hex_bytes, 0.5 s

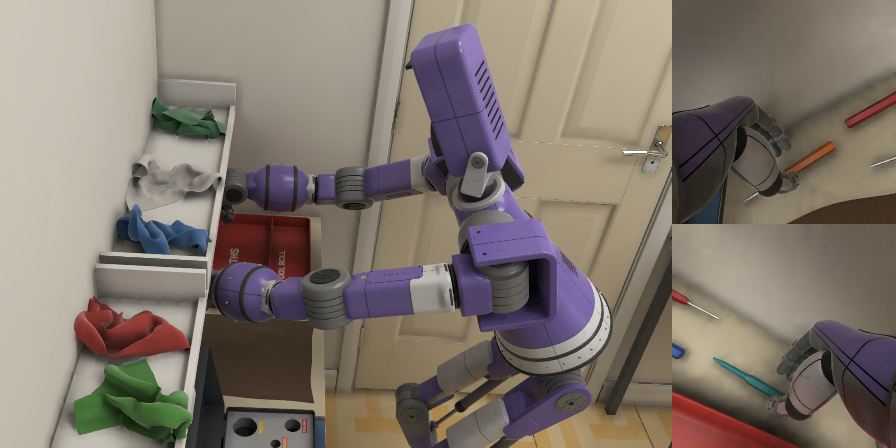R -249 1270 1575, 0 100 0, -100 0 4, 29, tips 15 25 124, 21 69 125, 4 69 125, -12 70 122. L -266 1271 1220, 0 100 0, 99 0 15, 29, tips 15 -25 124, 21 -69 125, 4 -69 125, -12 -69 122. Base. Camera 1305, 6 59 80, 100 -9 0

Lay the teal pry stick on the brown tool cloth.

7FF800879800800800B1F800800800800800800800800800800800800804811872800800800B1F800800800800800800800800800800800800800800800
